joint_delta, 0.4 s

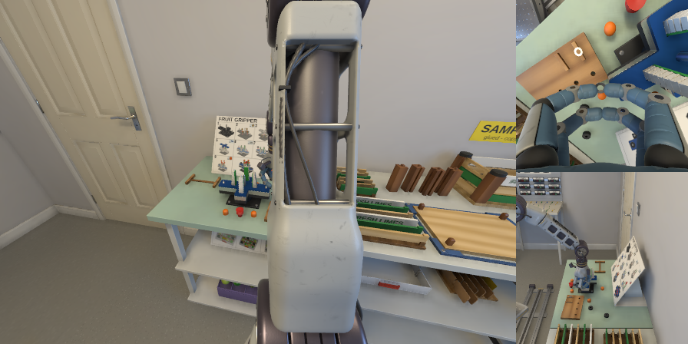R joints 53 20 114 0 45 -48, 601 -385 93, 0 0 -100, 100 -9 0, 8, tips 18 -13 131, 18 11 131, -18 6 129, -18 -6 129. Torso joints 315. Base. Head -52 31. Camera 295 119 511, 52 -68 -51, -79 -61 0

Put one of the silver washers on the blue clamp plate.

R480540448502512554492t500504498i500496497m500499500r500501500 B500500500
